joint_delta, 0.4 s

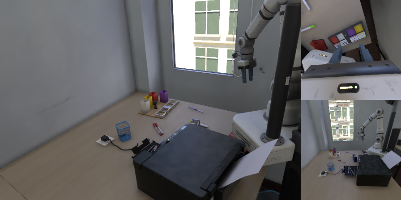R joints -2 5 133 -3 51 -20, 373 1 283, -15 -4 -99, 41 -91 -2, 48. Torso joints 536. Base. Camera -758 722 785, 90 -11 -43, -16 -98 -9

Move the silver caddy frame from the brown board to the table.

R383617413540426530500 B500500500
